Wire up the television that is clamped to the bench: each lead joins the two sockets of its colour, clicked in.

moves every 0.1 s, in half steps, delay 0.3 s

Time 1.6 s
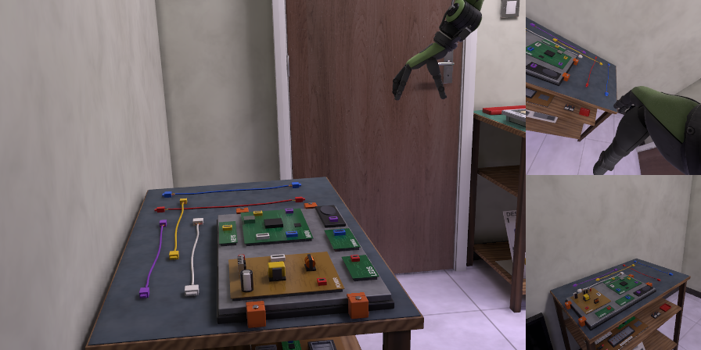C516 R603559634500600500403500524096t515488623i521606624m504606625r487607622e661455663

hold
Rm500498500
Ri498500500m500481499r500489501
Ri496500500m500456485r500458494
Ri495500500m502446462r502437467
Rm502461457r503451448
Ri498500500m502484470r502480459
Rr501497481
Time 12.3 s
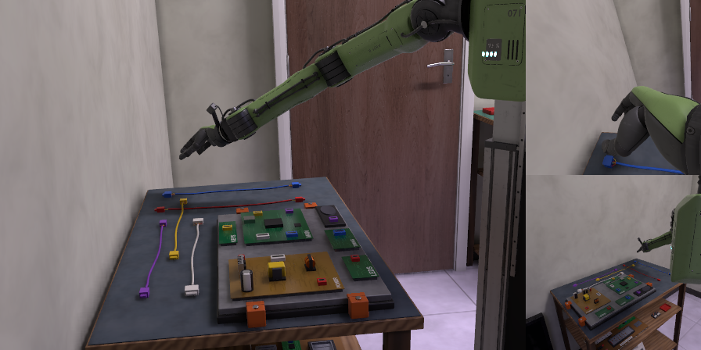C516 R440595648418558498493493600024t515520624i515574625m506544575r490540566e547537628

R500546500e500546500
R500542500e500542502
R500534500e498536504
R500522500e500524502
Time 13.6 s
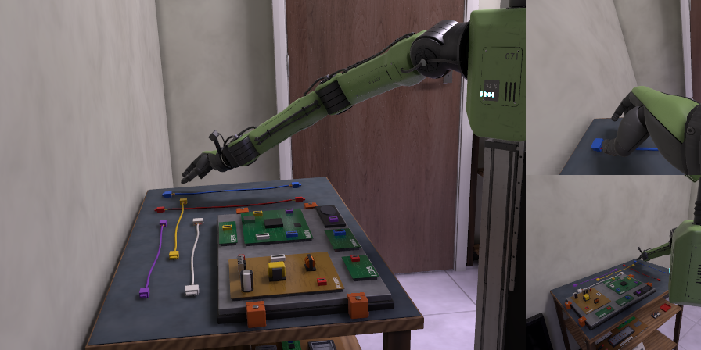C516 R439612647418557498493494600024t515520624i515574625m506544575r490540566e546559625

R472524497497498490500
R480520498497500490500
R486516498499500492500
R492510497499500494500
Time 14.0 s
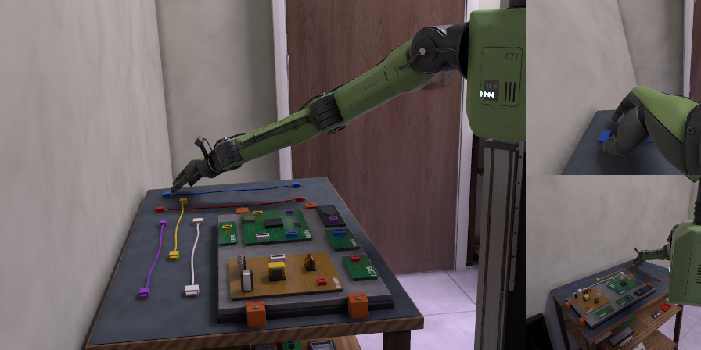C516 R431618646422563496493498600024t515520624i515574625m506544575r490540566e539567612

R496506498500500496500
R498502500
R500500500500500498500
hold
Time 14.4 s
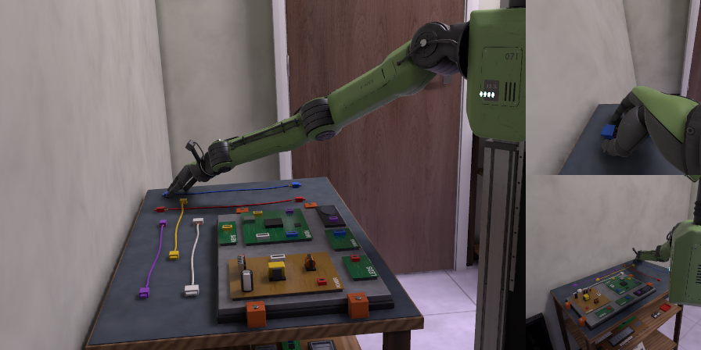C516 R428622645426567495493500600024t515520624i515574625m506544575r490540566e534567605

R500502500
hold
R500500500
hold
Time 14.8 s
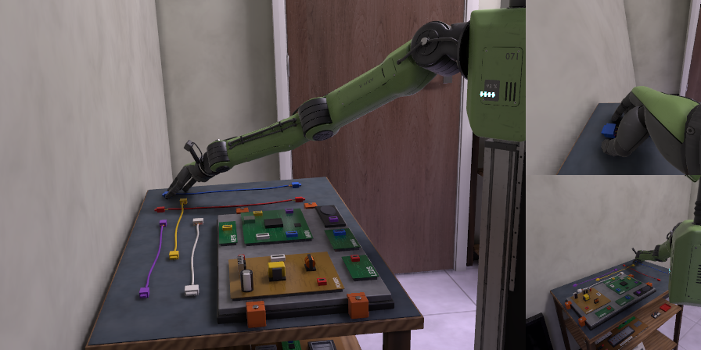C516 R428622645426568495493500600025t515519624i515574625m506544575r490540566e533567605

hold
R500498502500500502500
hold
Rt499499501
R502498500
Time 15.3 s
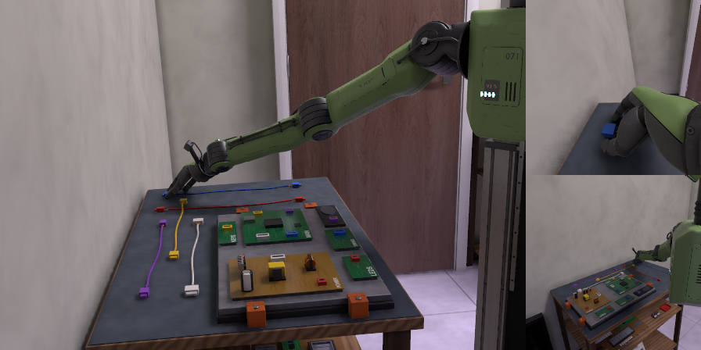C516 R428622645426567495493500600025t515519624i515574625m506544575r490540566e533567605

hold
Rt499500500
hold
hold
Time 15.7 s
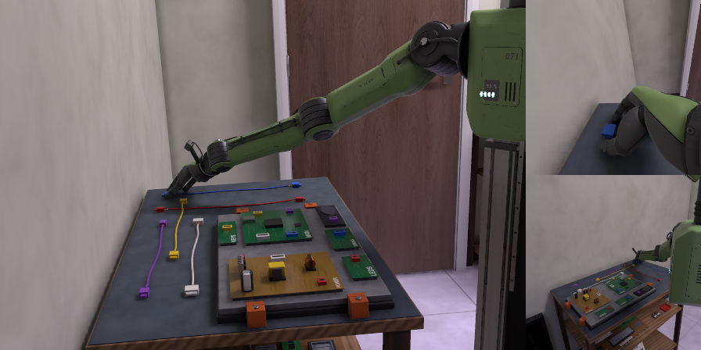C516 R428621646426567495493500600025t515519625i515574625m506544575r490540566e533567605

Rt499500499
hold
R502500500
hold
Rt500501500
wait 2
Rt500505500i499495500
Ri500495500
Ri500495500
Rt500504500i500495500
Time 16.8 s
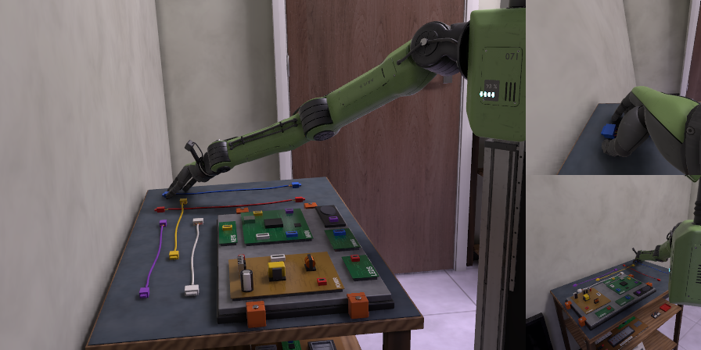C516 R428621646426567495493500600024t515520624i515574625m506544575r490540566e534567606

Ri500495500
Rt500504500i500495500
Rt500504500i500495500
Rt500504500i500495500
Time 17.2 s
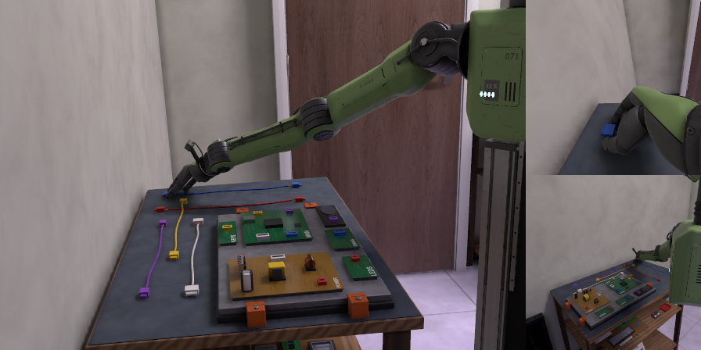C516 R428622646426567495493500600016t515525624i515568626m506544575r490540566e534567606

Rt500504500i501494500
Rt500504499i501495498m500500499
Rt501511497i502488496m500500497r500500498
Rt502519494i503482493r500500497
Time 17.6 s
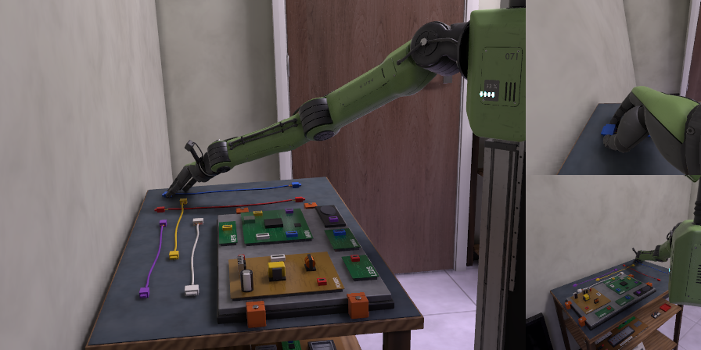C516 R428622646426567495493500600010t515528624i515563626m506544575r490540566e534567606

Rt502520493i503482493m500500497r500500497
Rt501520494i503481493m500500497r500500497
Rm500500497r500500497
Rm500500497r500500497
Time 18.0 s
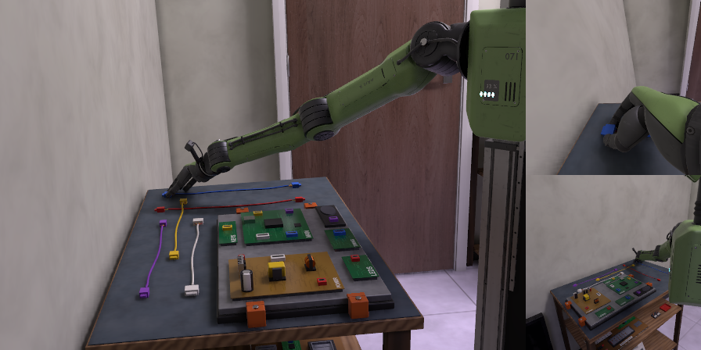C516 R428622646426567495493500600008t516530624i516561625m506544572r490540564e534567606

Rt502520494m500500497r500501497
hold
Rm500500497r500501497
hold
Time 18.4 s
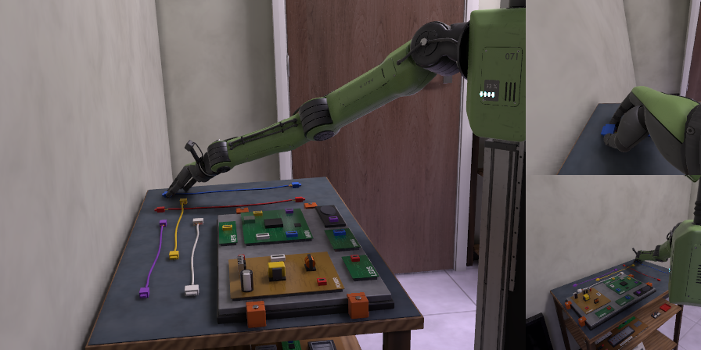C516 R428622646426567495493500600008t515530624i516561625m507544567r490541559e534567606

Rm500500497r500501498
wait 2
Rt501510497i501490497
Rt500499500i500499500m500500501
Rt500498500i500501500
Rt500498500i500503500
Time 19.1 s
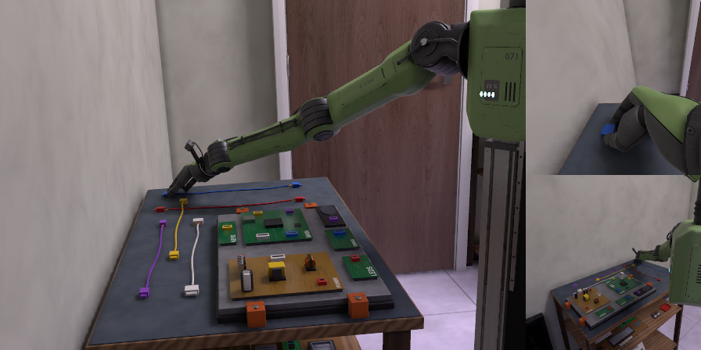C516 R428622646426567495493500600008t515530624i516561625m507544563r490542556e534567606

Rt500497500i500504500
Rt500493500i500508500m500500502r500499503
Rt500491500i500509500m500500506r500499505
Rm500500506r500498506
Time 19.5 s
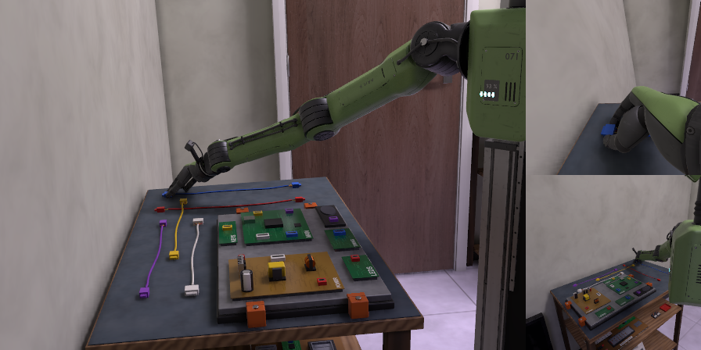C516 R428622646426567495493500600012t515527624i516565626m507544564r490542556e534567606

Rt500497500i499503500m500500506r500499506
Rm500500504r500499505
Rm500500503r500500503
hold
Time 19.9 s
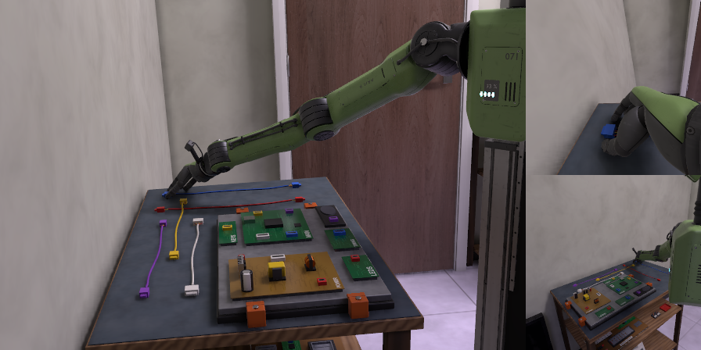C516 R428622646426567495493500600025t515519624i516574626m507544571r490540563e534567606

R500500500
R498502500500500498500
hold
hold
hold
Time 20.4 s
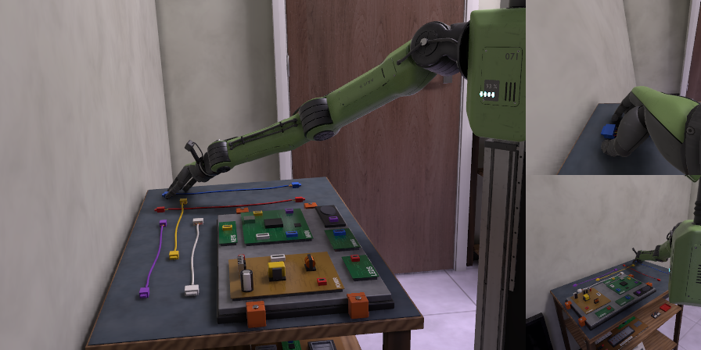C516 R428622646426567495493500600025t515519624i515574626m507544574r490540566e533567605

Ri500500499
Rt499501500
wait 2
Ri500500501
R500500500
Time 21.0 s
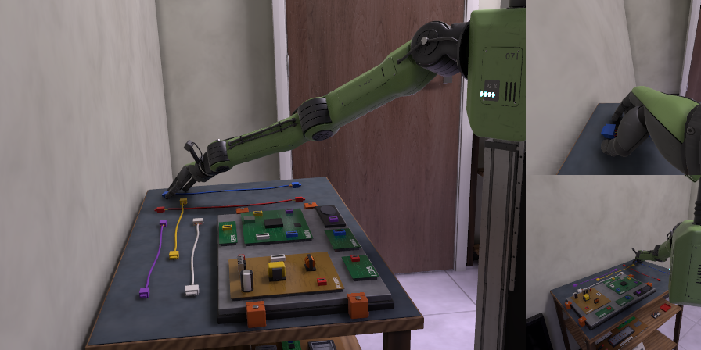C516 R428622646426567495493500600025t516519624i515574625m507544574r490540566e533567604

hold
hold
hold
Rt499505500i500494500
hold
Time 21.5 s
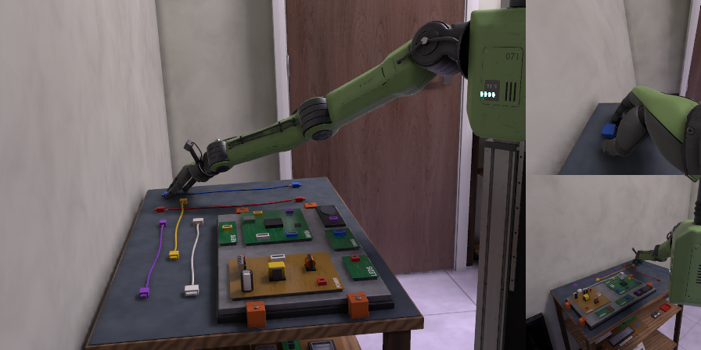C516 R428622646426567495493500600024t515519624i515574626m507544574r490540566e533567604

Ri500493500
Rt500505500i500493500
Rt499505500i500493500
R500500500t499505500i500492500
Rt499505500i500492499
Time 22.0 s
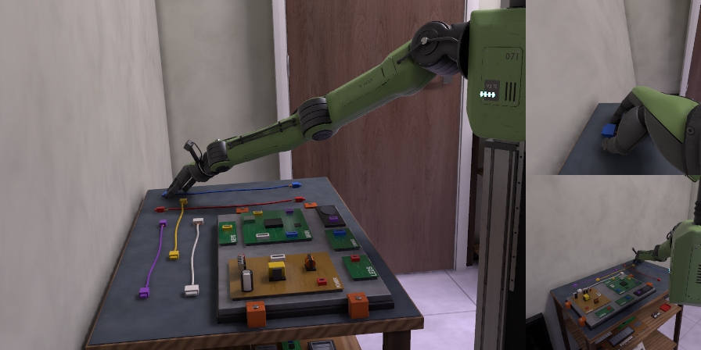C516 R428622646426568495493500600018t516523625i515568626m507544574r490540566e533567605

Rt500506500i501491499
Rt500505499i501493498
Rt500513496i502486495m500500498r500500498
Rt501520493i503480492m500500497r500500497
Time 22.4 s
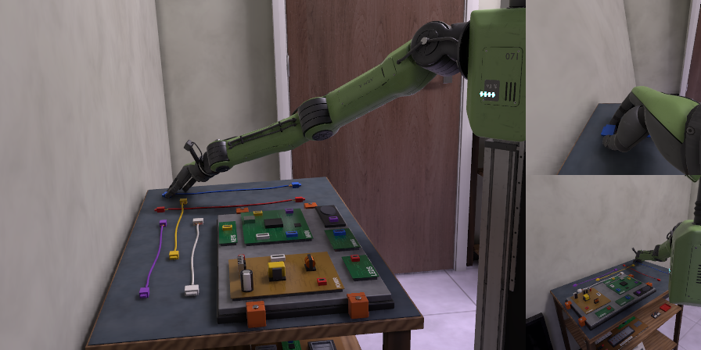C516 R428621646426568495493500600010t516527625i515561626m507544574r490540566e533567605

Rt502522493i504479492m500500497r500500497
Ri504480492m500500497r500500497
Rt500515496i502486495m500500497r500500497
Rt500509498i500491497m500500497r500500497
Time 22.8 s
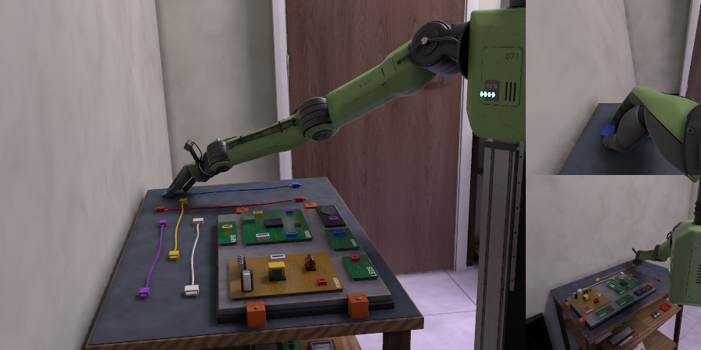C516 R428622646426567495493500600009t516528625i516559626m507544572r490540563e533567604

Rt500510497m500500497r500501497
Rm500500497r500501497
Rm500500497
hold
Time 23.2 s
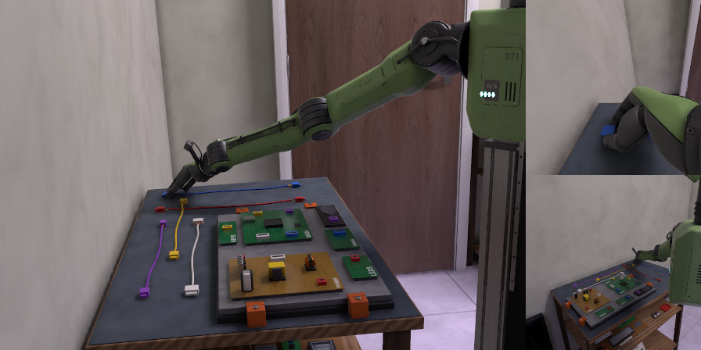C516 R428622646426567495493500600009t516528625i516560626m507544568r490540560e533567604

Rm500501497r500501499
hold
hold
R500494500t501510498r500501499
R500482500e504484504
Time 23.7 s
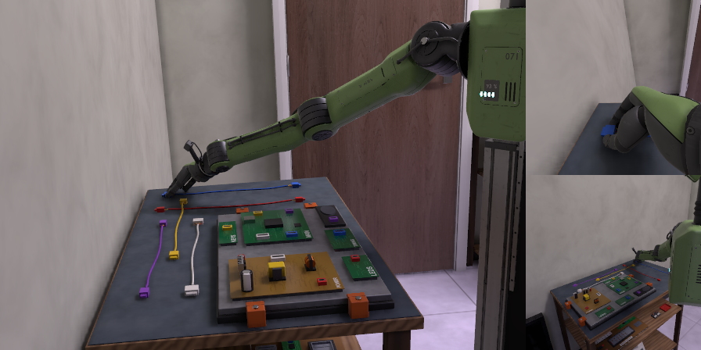C516 R428622646426568495493500600010t516528624i516560626m507545563r490542557e533567605

R500464500e504468504
R502452500e504456504
R502452498e502454502
R502462500e500462500
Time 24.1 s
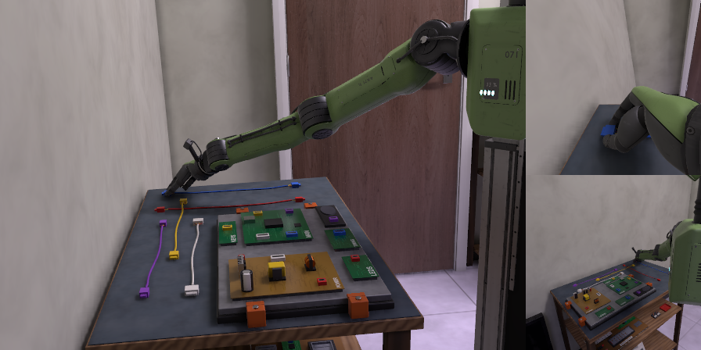C516 R428618646426567495493500600010t516528624i516560626m507545563r490543556e533564605

R500480500e500478500
hold
hold
hold
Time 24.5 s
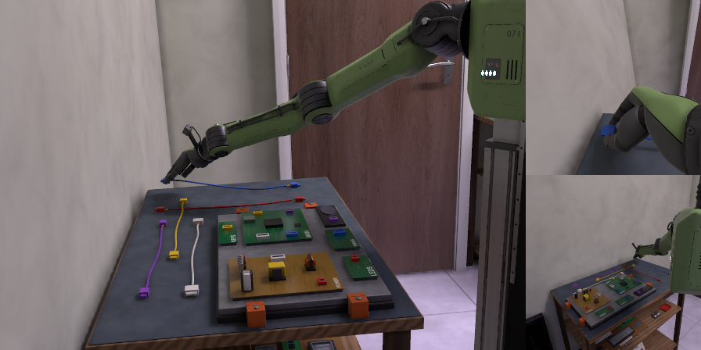C516 R428610646426567495493500600010t516528625i516560626m507545563r490543556e533556605

hold
hold
R500492486509494493500
R499482472522488484500
R506464450540478470500
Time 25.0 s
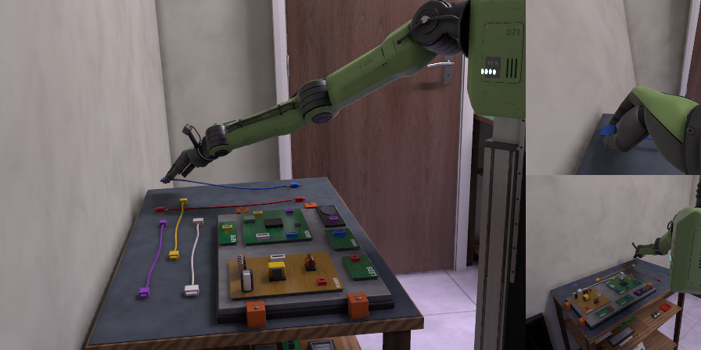C516 R428611646426567495493500600010t516528625i516560626m507545563r490543556e533556605

R516452431553468460500t502511497
R526450418560462455500t502512497i501489496
R534452417560458455500t502514496i502487495
R542458418560456455500t501516496i502485495
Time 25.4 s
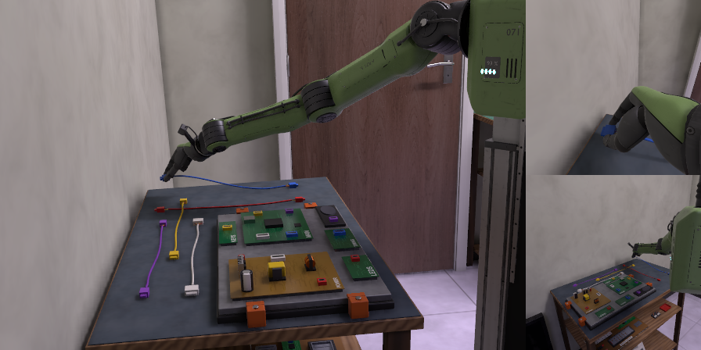C516 R429606639437578502481482596010t516528625i516560626m507545563r490543556e535556608

R548464417558456452500t501518495i502483494
R557474410554456452500t501520494i503481493
R564484401552454450500t502521493i504479492
R574496396546454449500
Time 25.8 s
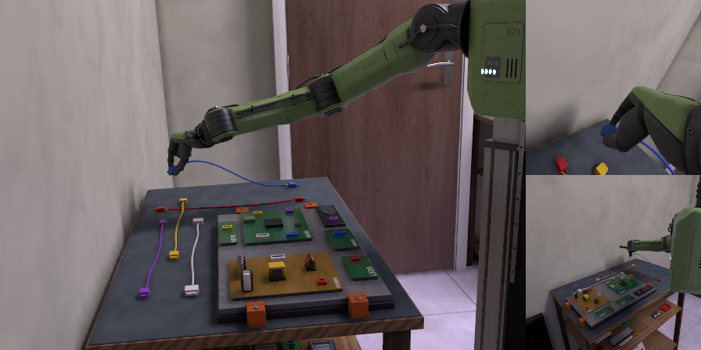C516 R439596621465590526440457568009t517529624i515560626m507545563r490543556e541553617

R583502395542454449500t501521493
R590506400538456450500i502478491
R591506408534460452500
R574504432525470461500
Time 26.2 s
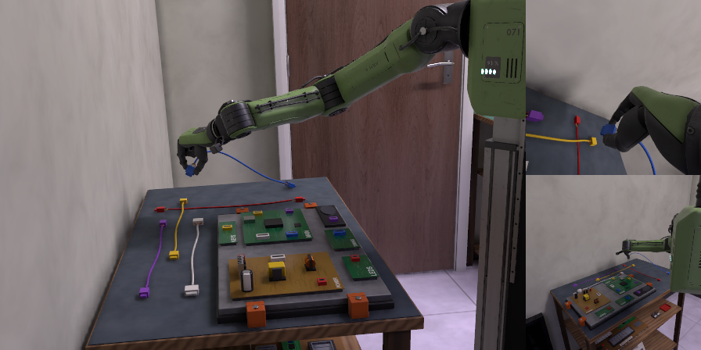C516 R453594604482587546413464534009t517529624i517560626m507545563r490543556e543554618

R552502454515480474500
R527502477508490487500
Rt501515496i503485495
R500500498500500498500t501509498i502490497
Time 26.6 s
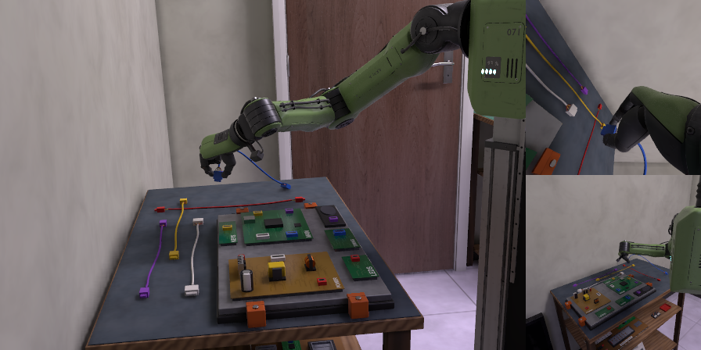C516 R471594587494579561401490503009t516529624i515560626m507545562r490543556e546563614

hold
hold
Rt500511497
hold
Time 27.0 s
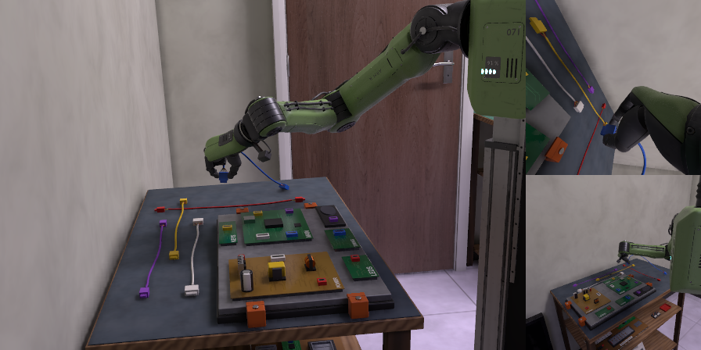C516 R472594586495578562400492501010t517528625i516560626m507545562r490543556e546564613

hold
R498500498
hold
hold
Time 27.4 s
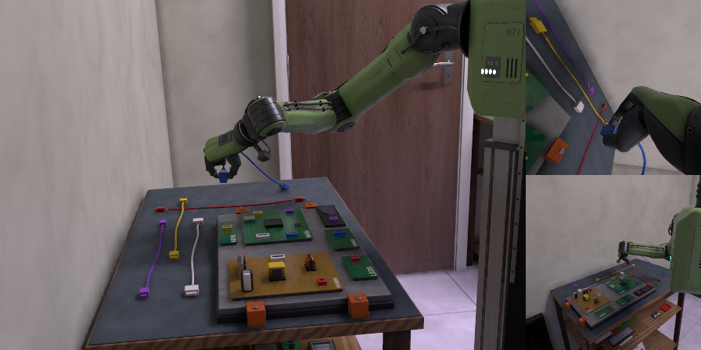C516 R472594586495578562400492501009t516528624i516560626m507545562r490543556e546564613

R502500500
hold
B498500504
B490500515
B479499531
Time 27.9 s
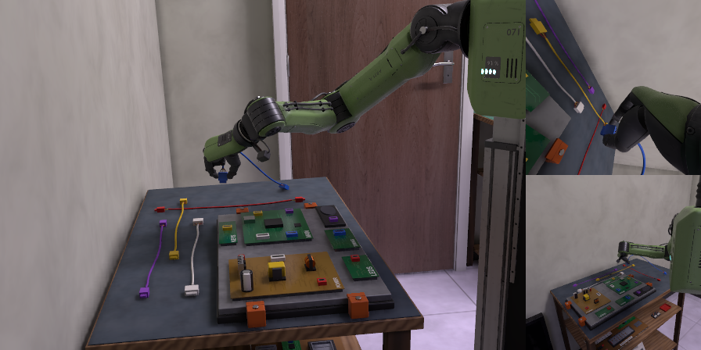C516 R472594586495578562400493501009t516528624i516560626m507545562r490543556e546564613

R502498500 B468499547
R504496498 B460498559
B454497568
R500498498500500500500 B451497573
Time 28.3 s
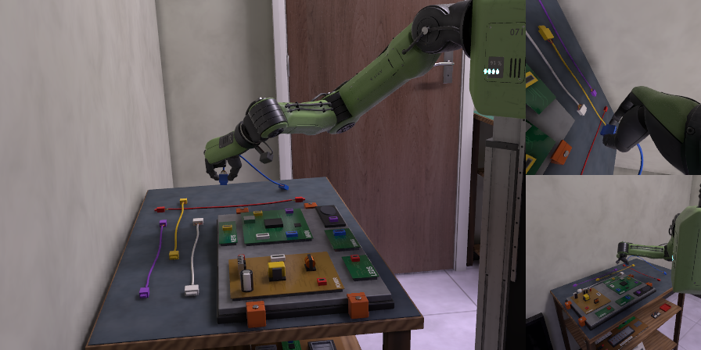C516 R473594580492578562400493496009t516528624i516560626m507545562r490543556e546564611

B450497573
B452497570
B457497564
B464498553
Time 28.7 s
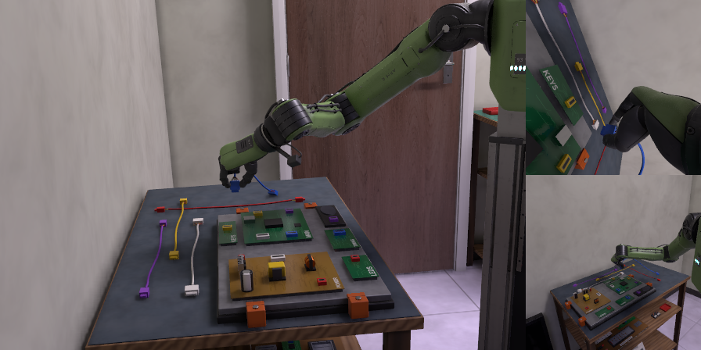C516 R482594563481578559403493479009t516528624i516560626m507545562r490543556e548564606

R498502500 B473499538
B484499522
hold
R498502500
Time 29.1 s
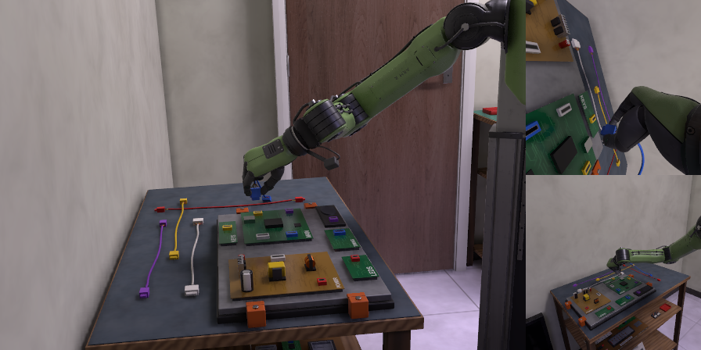C516 R494593547471579554408493461009t516528624i516560626m507545562r490543556e550564601

hold
R500500500
hold
hold
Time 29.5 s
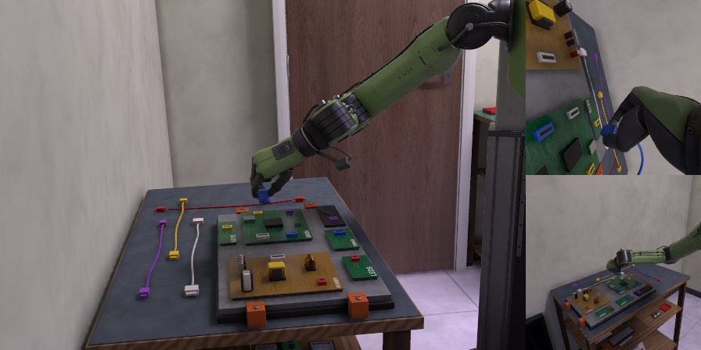C516 R496594545468578553410493457009t516528624i516560626m507545562r490543556e551564601

hold
R517500490490508499500
R537502480478520495500
R560518471463536492500
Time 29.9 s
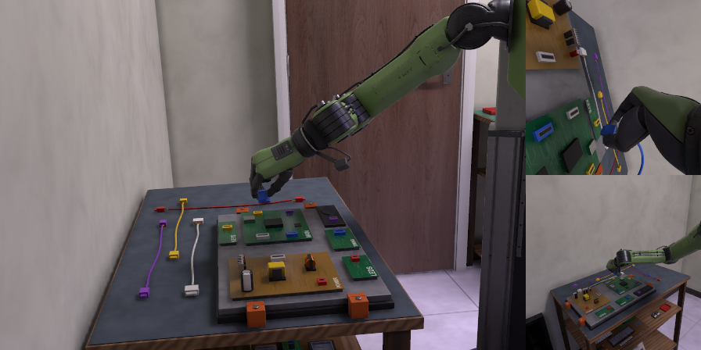C516 R496594545468578554410493458009t516528624i516560626m507545562r490543556e551564601

R570538466455546487500
R551550478469540486500
R521550490487524486500
R502532498499510492500t500512497i501489497
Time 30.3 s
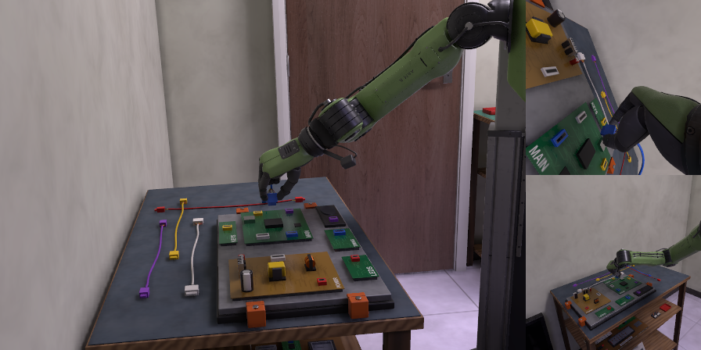C516 R505597540481589542403490476009t516528624i516560626m507545562r490543556e555571596

Rt500511497i501490497
R500500500500500500500
Rt501510497
hold
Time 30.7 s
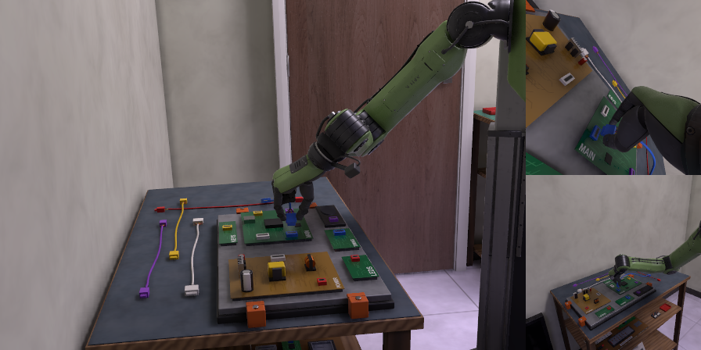C516 R510605537493593535400496492009t516528624i516560626m507545562r490543556e558575593

hold
hold
hold
hold
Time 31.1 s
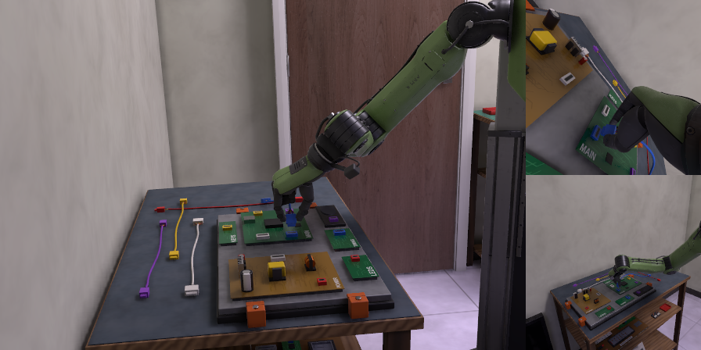C516 R510605537493593535400496492009t516528624i516561626m507545562r490543556e558575593

hold
hold
Rt501512497i502487496
Rt501515496i503484495
hold
Rt501516496
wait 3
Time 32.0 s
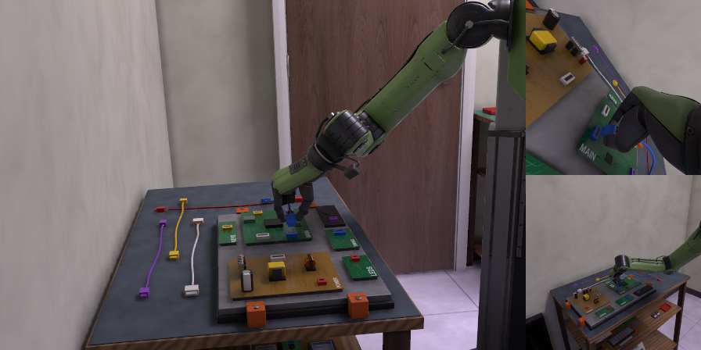C516 R510605537493593535400496492009t516529624i517560626m507545562r490543556e558575593

R500504502500498500500
R500508504500496502500
R500512504500496500500
R500510502
R500508500
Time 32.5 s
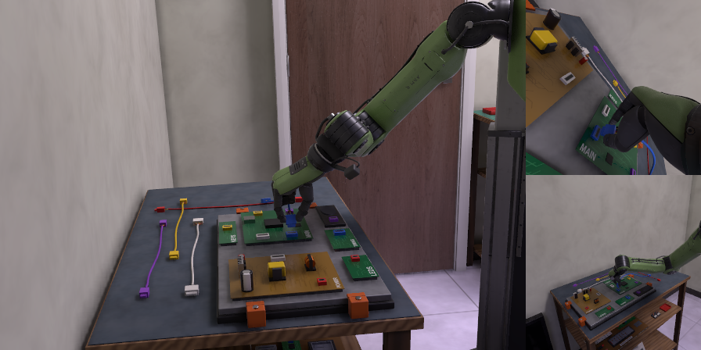C516 R510606538492593535401495491009t516529624i517560626m507545562r490543556e559575594

R500506500
R500504502
R502502504
R502502502
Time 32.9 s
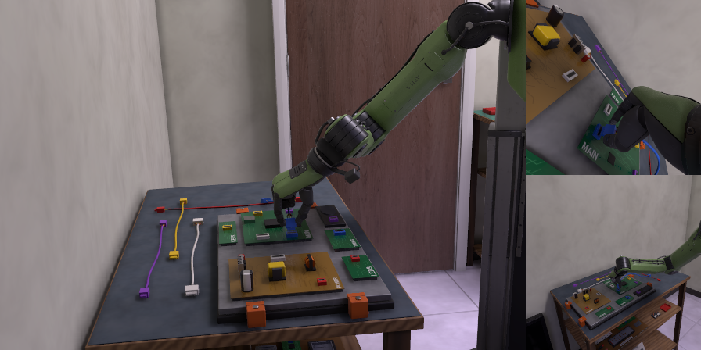C516 R510608538492593535401496490009t516529624i517560626m507545562r490543556e559575594

R502500498
R503500494t502515496i501484494
R501500494498500500500
R498502496
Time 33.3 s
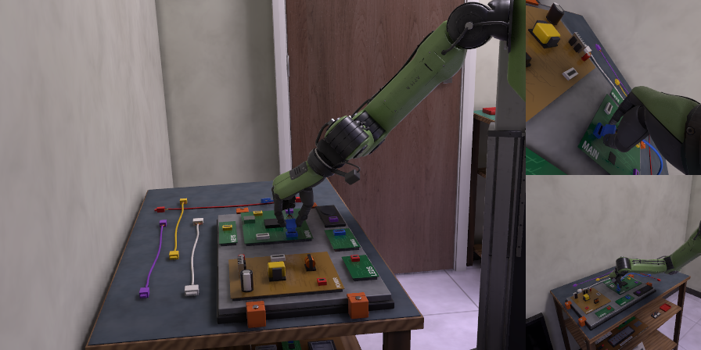C516 R510608538492593535401496490009t516529624i517560626m507545562r490543556e559575595

R496502502500500500500
R498502504502500500500
R501502506
R504502504
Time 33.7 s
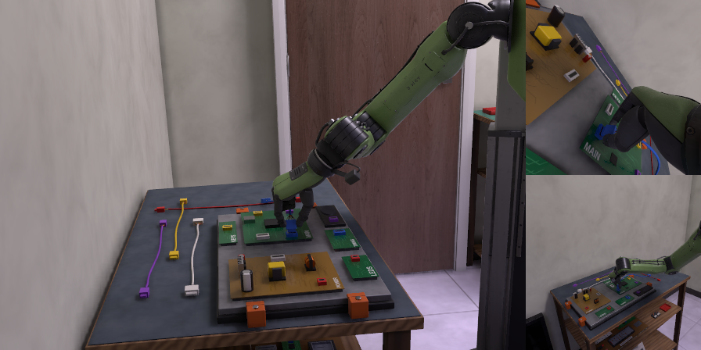C516 R510609538493594534401496490009t516528624i515560626m507545562r490543556e559575594

R506502501
R504500496
R501502494498500500500
R496502498496506500500t501517495
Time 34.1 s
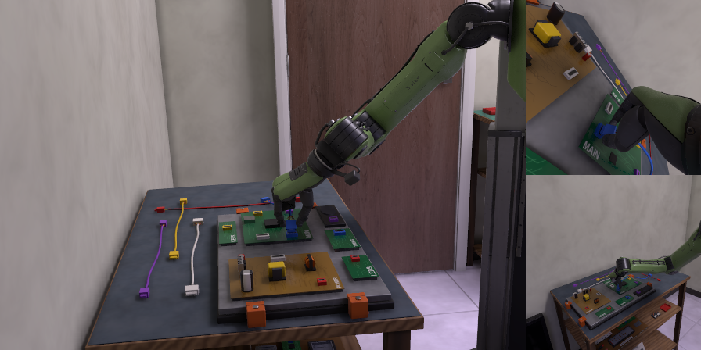C516 R510609538493593535401496490009t517528625i515560626m507545562r490543556e559575595

R494502503494516501500
R493502505492520501500t502520494i503481493
R497502506492520501500t503523492i504478491
R504502502496508502500t504527490i505475489
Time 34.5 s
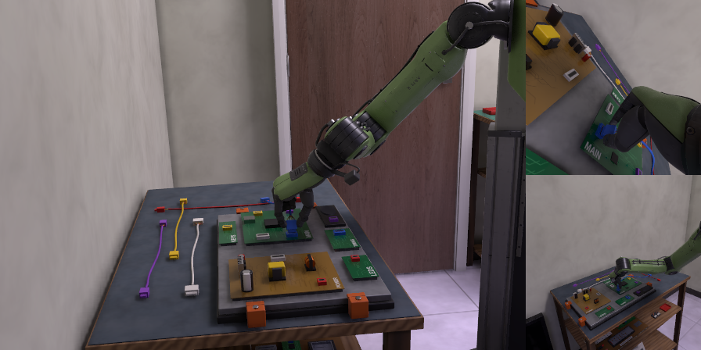C516 R510609538494594533400495495009t516528624i515560626m507545562r490543556e559576594

R506502499500492500500t504529488i505472487
R506502497504478500500t504532487i506469485
R507504493506470501500i507468484
R503504492504474502500
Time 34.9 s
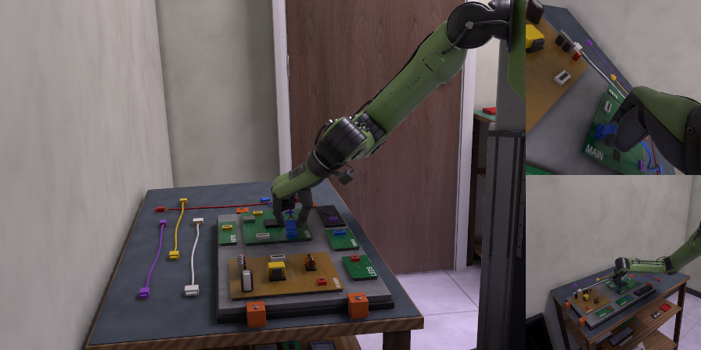C516 R510609538495595530400494501008t516530624i515560626m507545562r490543556e559576594

R499504492
R497504494498500500500
R495504493494510499500
R494504495492516499500
